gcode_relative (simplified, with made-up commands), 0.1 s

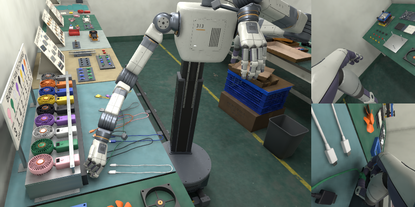R 614 -529 15, 19 -57 -80, 95 30 2, 4, tips 20 34 106, 18 60 108, 6 45 63, -11 42 55, -22 42 51. L 606 -11 498, 0 0 -100, -100 0 0, 96, tips 15 12 123, 21 -106 124, 4 -106 125, -13 -107 122, -28 -104 102. Base. Camera 1285 -321 791, -84 6 -54, 4 100 5

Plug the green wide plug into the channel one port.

T1 G91 G1 X0.7 Y-0.7 Z0.1 A0.0 B0.0 C-1.2 S0.0
T2 G91 G1 X-0.4 Y0.7 Z0.1
